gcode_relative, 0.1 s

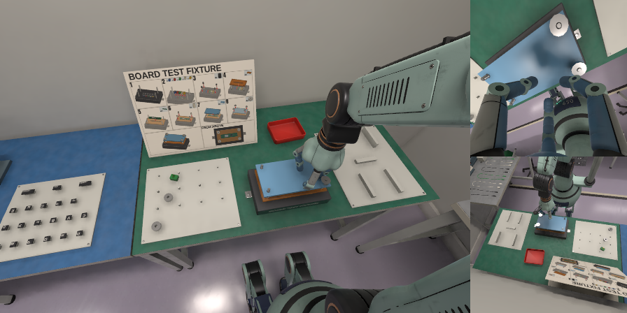R 285 -52 147, 0 2 -100, -88 -48 0, 41, tips 0 -29 146, 25 14 147, -25 14 147. Base. Head -10 56. Camera 50 198 643, 55 -10 -83, -17 -98 0

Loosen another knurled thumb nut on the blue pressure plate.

G91 G1 X-2.9 Y-14.4 Z-5.2 A-0.2 B-0.1 C-5.5 S41.6
